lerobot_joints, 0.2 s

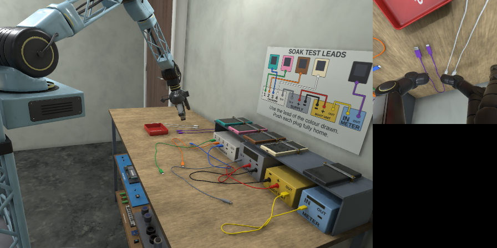R joints -17 54 -10 93 -16 21 -15, 841 68 84, 27 -19 -94, 74 67 7, 23, tips 0 -24 158, 30 124 157, 0 22 160, -30 122 159. Torso joints 620. Base. Camera -139 -821 489, 71 63 -32, 68 -73 7
{"j1.pos": -17.1, "j2.pos": 53.8, "j3.pos": -10.4, "j4.pos": 93.1, "j5.pos": -16.2, "j6.pos": 21.2, "j7.pos": -15.2, "grip.pos": 15, "thumb_x.pos": 0.0, "thumb_y.pos": -24.3, "thumb_z.pos": 157.8, "index_x.pos": 30.3, "index_y.pos": 124.3, "index_z.pos": 157.0, "middle_x.pos": 0.0, "middle_y.pos": 22.3, "middle_z.pos": 160.1, "ring_x.pos": -30.3, "ring_y.pos": 122.0, "ring_z.pos": 159.5, "t1.pos": 620.2, "forward.pos": 0.0, "left.pos": 0.0, "turn_left.pos": 0.0}

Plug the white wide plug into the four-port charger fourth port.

{"j1.pos": -22.0, "j2.pos": 56.8, "j3.pos": -12.3, "j4.pos": 86.3, "j5.pos": -14.3, "j6.pos": 27.6, "j7.pos": -10.0, "grip.pos": 16, "thumb_x.pos": 0.0, "thumb_y.pos": -24.2, "thumb_z.pos": 158.0, "index_x.pos": 30.3, "index_y.pos": 124.5, "index_z.pos": 156.8, "middle_x.pos": 0.0, "middle_y.pos": 22.6, "middle_z.pos": 160.1, "ring_x.pos": -30.3, "ring_y.pos": 125.1, "ring_z.pos": 156.4, "t1.pos": 620.2, "forward.pos": -0.1, "left.pos": 0.0, "turn_left.pos": 0.0}
